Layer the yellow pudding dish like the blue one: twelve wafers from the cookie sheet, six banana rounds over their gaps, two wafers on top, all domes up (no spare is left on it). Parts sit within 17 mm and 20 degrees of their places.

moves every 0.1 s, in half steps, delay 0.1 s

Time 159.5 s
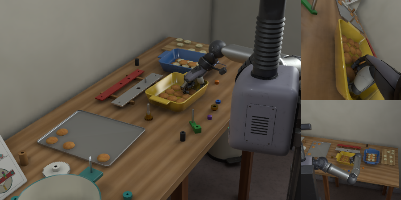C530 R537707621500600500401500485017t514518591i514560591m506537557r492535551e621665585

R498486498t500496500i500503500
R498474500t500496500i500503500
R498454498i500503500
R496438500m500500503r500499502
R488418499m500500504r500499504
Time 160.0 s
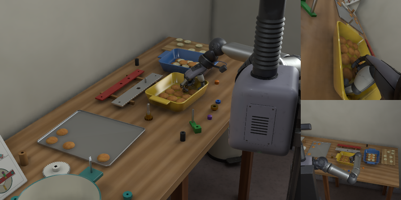C530 R537704621500600500401500485024t514514591i514564591m506537557r492535551e621664585

R474408501i499501500
R441414503500502500500m500500502
R407432505500504500500r500500501
R384456509m500500501r500500501
R378476508500504500500
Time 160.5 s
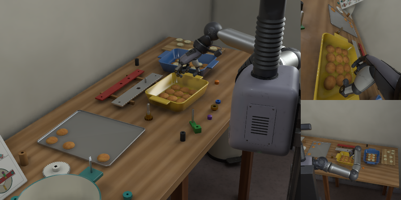C530 R530688621500600500401500486025t514513591i513565591m506536561r492534555e615659591

R386490507500504500500
R399496506500504500500t500501500
R417498505
R431498504
R449498502
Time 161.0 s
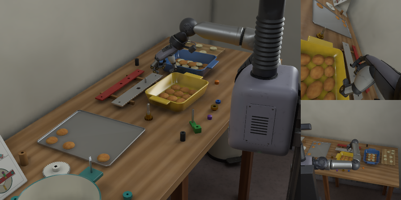C530 R508685623500600500401500488025t514514591i513565591m506536562r492534555e599647601

R464498500
R480498500
hold
hold
hold
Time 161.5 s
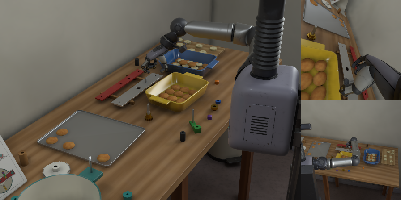C530 R501685624500600500401500489024t514514591i513565591m506536562r492534555e593644603

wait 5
B499498500
B498492500
R502498498 B496482500
B493473500
B490464500
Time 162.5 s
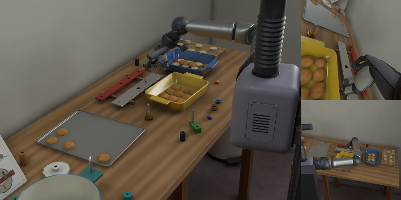C530 R503685627500600500401500489024t514514591i513565591m506536562r492534555e595644606

B488456500
B487449501
B486444501
B484440500
B483436500
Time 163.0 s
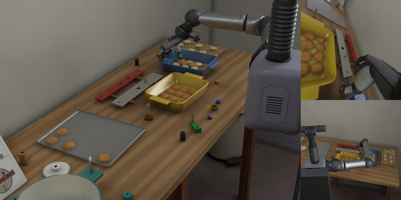C530 R518685651500600500401500488024t514514591i513565591m506536562r492534555e609644628

B482434500
B482433501
B483434501
B484436500
B484439500
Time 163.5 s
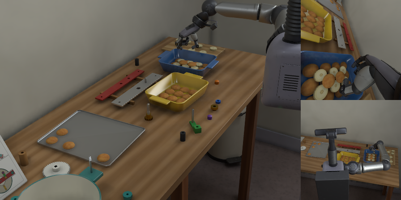C530 R538685682500600500401500488024t514514591i513565591m506536562r492534555e628644659

B485443500
B486449501
B488456500
B490463500
B493471500
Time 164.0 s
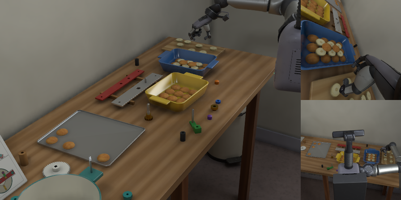C530 R554685707500600500401500488024t514514591i513565591m506536562r492534555e645644685

B495480501
B497490500
hold
hold
hold
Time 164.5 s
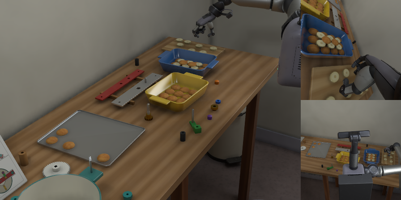C530 R557685712500600500401500488024t514514591i513565591m506536562r492534555e650644693

hold
hold
hold
hold
Rt499497500i500503500
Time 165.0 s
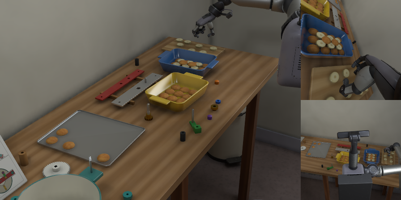C530 R557685713500600500401500488024t514514591i513565591m506536562r492534555e650644693

R500504498
R500508498t499497500
R500512498
R500514498
R500514496
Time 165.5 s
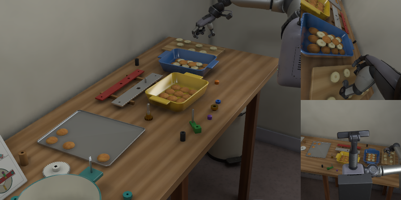C530 R557686713500600500401500488029t513511591i513568591m506536562r492534555e650644693

R500514496
R500514496
R500514498
R500514498
R500514498500502500500
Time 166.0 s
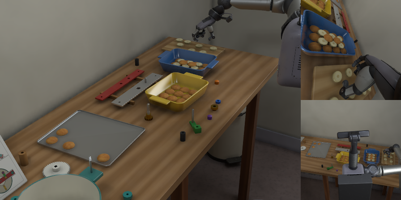C530 R558689712500600500401500488029t513511591i513568591m506536562r492534555e650644693

R500514498
R500514498
R500514498
R500514498
R498514496
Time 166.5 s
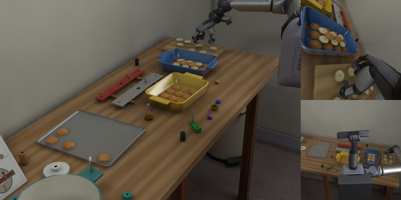C530 R558692712500600500401500489029t513511591i513568591m506536562r492534555e650644693

R498514496
R498514498
R500514498
R500514498
R500514498
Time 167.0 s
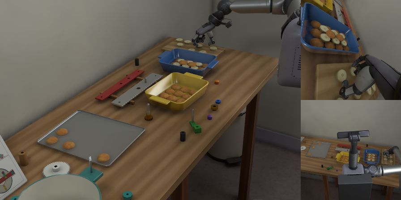C530 R558696712500600500401500489029t513511591i513568591m506536562r492534555e650645693

R500514498
R500514498
R500514498
R500514498
R500514498
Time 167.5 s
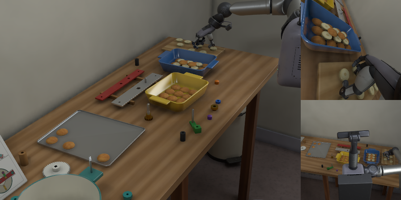C530 R558699712500600500401500489029t513511591i513568591m506536562r492534555e650645693

R500514498
R498514498
R498514498
R498514498
R500512498
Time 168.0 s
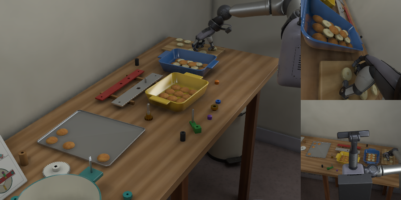C530 R557702712500600500401500489029t513511591i513568591m506536562r492534555e649645693

R500510498
R500508498
R500508498
R500508498
R500508498
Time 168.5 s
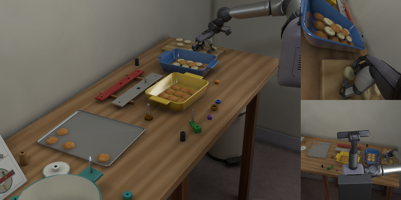C530 R558704712500600500401500489029t513511591i513568591m506536562r492534555e649645693

R500508498
R500508498
R500498498
hold
hold
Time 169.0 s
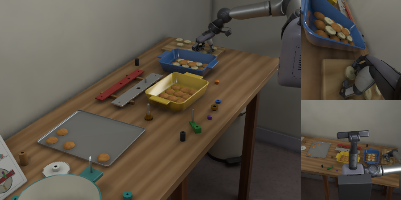C530 R558705712500600500401500489029t512511591i513568591m506536562r492534555e648644693

hold
Rt501499500i499500500
hold
hold
R498500498
R498504498
Rt499501500
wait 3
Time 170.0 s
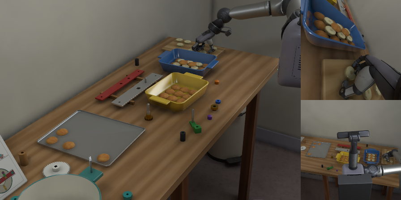C530 R558705712500600500401500489029t513511591i513568591m506536562r492534555e648644693

Rt501506499i501495500
Rt501506500
hold
Ri500495500
hold
Rt500501500i500496501
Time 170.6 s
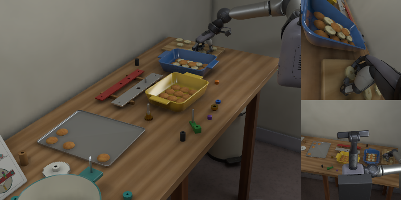C530 R557705712500600500401500489021t513516590i514562591m506536562r492534555e648644693

Rt500497500i500500501
Rt500498500m500500499r500500499
Rt500501500i500499500m500500498r500500498
hold
Rt500501500
Rt500501500i500498500m500500499
Rr500500499
hold
Ri500498500
R500492498
R500480498
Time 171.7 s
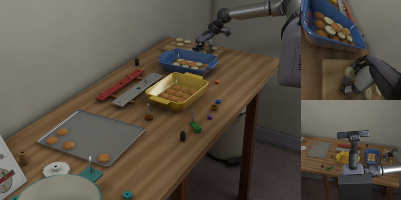C530 R557705712500600500401500489019t513516591i514560591m506536560r492534553e648644693

R498458496
R497438490
R487422470
R477412451
R463422421
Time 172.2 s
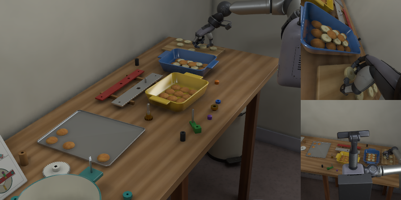C530 R556695710500600500401500489019t513516591i514560591m506536560r492534553e650645693

R450440396t500501500i500498500
R440462376500498500500
R437482368
R435494364t500501499
R435498364500498500500
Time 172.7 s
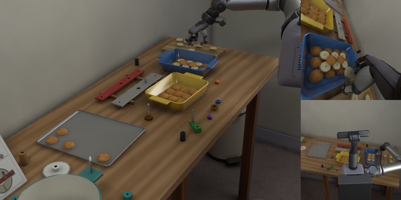C530 R546686688500600500401500488019t513517591i514559592m506536560r492534553e644640694

R435500362
R435500362
R435500362e393458486
R435498362500498500500
R434498360
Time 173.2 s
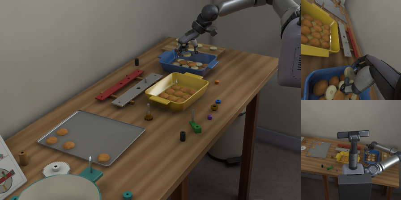C530 R533686661501600501401501488018t513517590i514559592m506536560r492534553e627631693

R433498362498498502500
R435500362498498502500e381470448
R435500362e384478440
R437502366e387484433
R440502370e394488425
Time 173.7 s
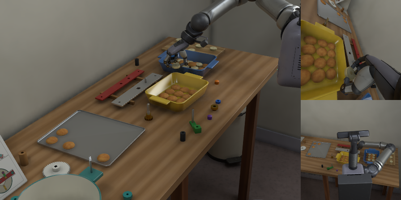C530 R520686634501600500401501486018t513517590i514559592m506536560r492534553e603624684

R447508383500498500500e408494427
R454514396e421500431
R463522417e436510442
R471530436
R482532460
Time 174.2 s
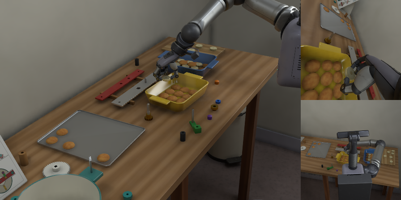C530 R510688613501600500401501485018t513517590i514559592m506536560r492534553e584622670

R491528477
R497518490500500502500
R501510494
hold
hold
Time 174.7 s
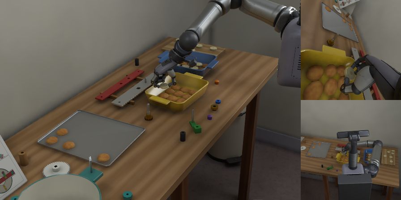C530 R509693609500600500401500485018t513517590i514559592m506536560r492534553e580625666

hold
R502506496
R503516494
R503530490
R503540490
R503542492
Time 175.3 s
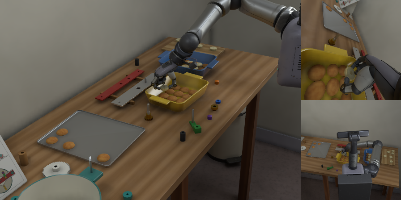C530 R509695608500600500401500485018t513517590i514559592m506536560r492534553e579626665

R503542494
R502534496
R502524496
R502514498
hold
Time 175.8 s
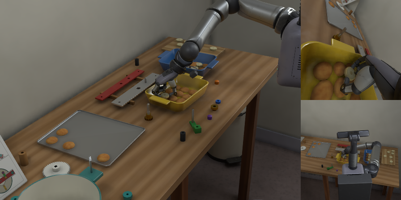C530 R509703607500600500401500485018t513517590i514559592m506536560r492534553e577630664

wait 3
R500498498
hold
Ri500499500
R500496498t500499500i500501500
Rt500497500i500502500
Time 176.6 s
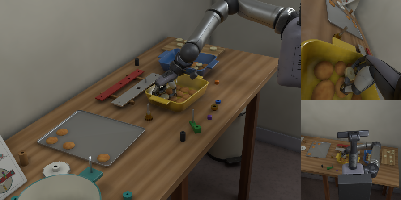C530 R509704607500600500401500485018t513517590i514559592m506536560r492534553e577630664

Ri500503500
hold
Rt500501500i500503500m500500501r500500501
Rt500501500m500500502r500500502
R502496498
R502486498m500500502r500500502
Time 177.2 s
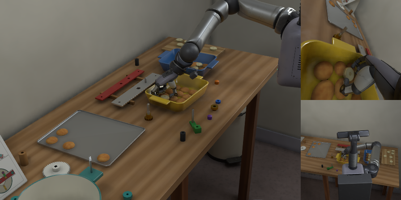C530 R509704607500600500401500485022t514515590i514564592m506536561r492534554e577630664

R502474498
R500454498e509480505
R502438502e515474510
R508424519
R517418542
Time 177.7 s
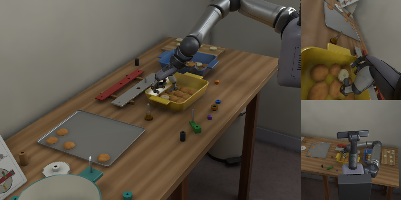C530 R509696608500600500401500485022t514515590i514564592m506536562r492534555e579627665

R528430576
R537448603e581480570
R542470622e590500577
R545484630e596512575
R547494632500502500500e599518570
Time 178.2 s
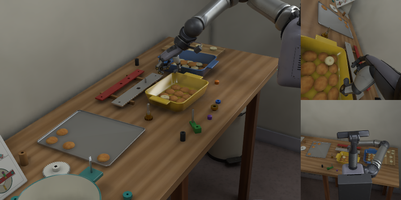C530 R515685625500600500401500485022t514515590i514564592m506536562r492534555e591622676

R547498634e602522562
R547498634e603526554
R547500634500502498500e599530546
R547498634e594532537
R547498634e589530528
